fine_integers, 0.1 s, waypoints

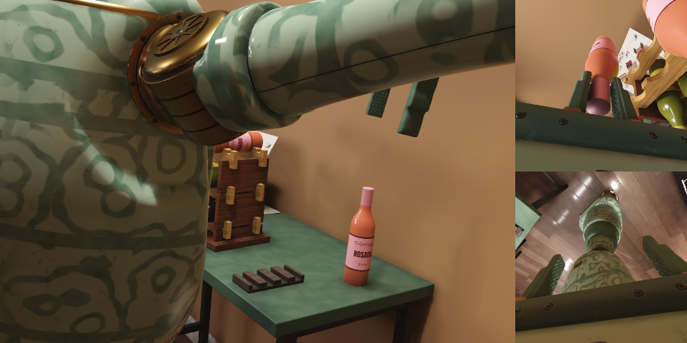R 278 -268 451, -9 12 -99, -48 -88 -6, 110. L 438 582 361, 91 41 3, 3 2 -100, 28. Base. Camera -192 -687 495, 56 81 -20, 83 -55 9
27757,-26824,45103,-29459,7425,1860,11000,43768,58179,36083,-13489,8772,-9027,2811,0,0,0

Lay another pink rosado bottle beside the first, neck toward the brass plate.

27722,-26905,45031,-29456,7423,1854,11000,43354,58330,34299,-12744,9730,-10164,1814,-20,-5,-3
